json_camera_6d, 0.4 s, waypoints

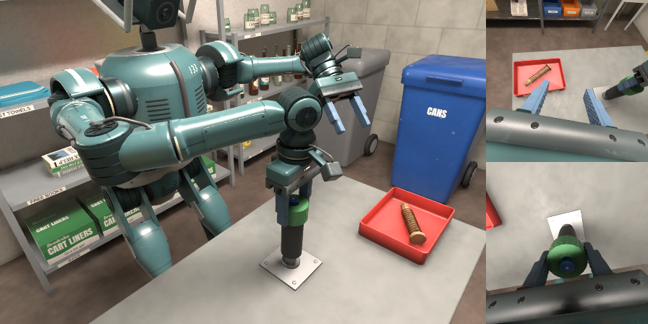R 99 95 606, 5 86 50, -71 38 -59, 57. L 247 -83 702, 33 91 -25, -91 24 -32, 60. Base. Camera 537, -4 -87 -50
{"right": {"position": [0.099, 0.095, 0.606], "rotation": [0.705, 0.329, -0.628, -0.708, 0.383, -0.594], "gripper": 0.057}, "left": {"position": [0.247, -0.083, 0.702], "rotation": [0.234, -0.335, -0.913, -0.914, 0.244, -0.324], "gripper": 0.060}, "base": [0.000, 0.000, 0.000]}

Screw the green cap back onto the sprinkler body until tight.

{"right": {"position": [0.099, 0.095, 0.606], "rotation": [0.552, 0.397, -0.733, -0.833, 0.311, -0.458], "gripper": 0.046}, "left": {"position": [0.247, -0.083, 0.702], "rotation": [0.234, -0.335, -0.913, -0.914, 0.244, -0.324], "gripper": 0.060}, "base": [0.000, 0.000, 0.000]}
